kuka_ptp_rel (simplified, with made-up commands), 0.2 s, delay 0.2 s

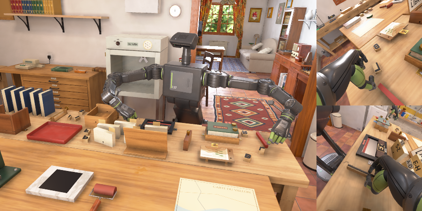R joints 81 45 -84 76 125 -87 -62, 453 -197 22, -31 -2 -95, -12 99 1, 2, tips 18 34 107, 18 56 109, 6 45 63, -10 43 56, -22 41 51. L joints 91 92 -94 68 128 -62 -37, 413 591 58, 1 -29 -96, -99 13 -5, 31, tips 16 -15 107, 16 -78 108, 6 -44 74, -10 -40 66, -21 -39 60. Torso joints 378. Base. Camera 1603 494 643, -86 -38 -36, -41 91 3

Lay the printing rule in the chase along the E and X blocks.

R: PTP_REL {A1 0.30, A2 3.63, A3 1.26, A4 7.30, A5 -0.35, A6 7.81, A7 10.42}
R: GRIP(0.0)
L: PTP_REL {A1 -0.01, A2 -0.04, A3 -0.01, A4 -0.06, A5 0.03, A6 0.00, A7 -0.03}
L: GRIP(31.0)
